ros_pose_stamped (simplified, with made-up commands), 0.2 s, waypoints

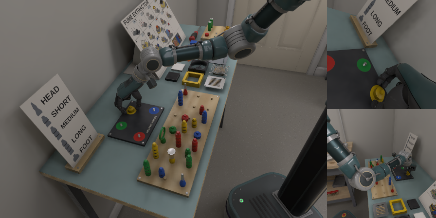R 554 -400 845, 0 -1 -100, 99 -14 0, 36, tips 15 21 124, 24 72 125, 6 72 125, -10 40 66, -22 39 60. Base. Camera 639 293 1487, -22 -69 -69, -93 36 -7
pose: {position: {x: 0.5538, y: -0.4005, z: 0.8449}, orientation: {x: 0.756, y: 0.655, z: -0.004, w: 0.004}}
gripper: {position: 0.0355}
thumb: {thumb_x: 0.0154, thumb_y: 0.0215, thumb_z: 0.1243}
index: {index_x: 0.0241, index_y: 0.0717, index_z: 0.1255}
middle: {middle_x: 0.0063, middle_y: 0.0722, middle_z: 0.1252}
ring: {ring_x: -0.0098, ring_y: 0.0405, ring_z: 0.0658}
little: {little_x: -0.0216, little_y: 0.0390, little_z: 0.0597}
base: {forward: 0.0000, left: 0.0000, turn_left: 0.000}

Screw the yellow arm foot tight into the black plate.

pose: {position: {x: 0.5547, y: -0.4015, z: 0.8449}, orientation: {x: 0.756, y: 0.655, z: -0.004, w: 0.004}}
gripper: {position: 0.0275}
thumb: {thumb_x: 0.0154, thumb_y: 0.0265, thumb_z: 0.1243}
index: {index_x: 0.0241, index_y: 0.0667, index_z: 0.1255}
middle: {middle_x: 0.0063, middle_y: 0.0672, middle_z: 0.1252}
ring: {ring_x: -0.0099, ring_y: 0.0404, ring_z: 0.0650}
little: {little_x: -0.0212, little_y: 0.0392, little_z: 0.0589}
